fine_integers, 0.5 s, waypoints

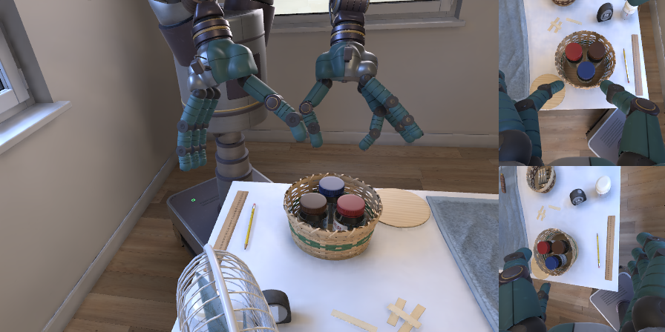R 634 -309 244, 49 -9 -87, -68 -66 -32, 202, tips 0 -132 224, 37 130 226, 0 130 227, -37 130 226. L 690 -61 200, 40 -43 -81, -73 -69 1, 85, tips 0 58 232, 37 -164 207, 0 -55 235, -37 -165 206. Camera 1238 -660 632, -73 44 -53, 55 83 -8
63429,-30853,24357,-26472,12215,-7473,20170,0,-13221,22392,3685,13009,22613,0,12950,22669,-3685,12951,22641,69035,-6050,20020,25442,-10897,8198,8541,0,5822,23176,3685,-16385,20661,0,-5548,23462,-3685,-16459,20612

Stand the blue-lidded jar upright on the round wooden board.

63179,-31239,24525,-26360,12488,-7471,20170,0,-12852,22590,3685,12547,22840,0,12416,22891,-3685,12482,22863,69910,-8948,18607,25903,-10623,8080,8551,0,5849,23231,3685,-16401,20648,0,-5540,23473,-3685,-16447,20625
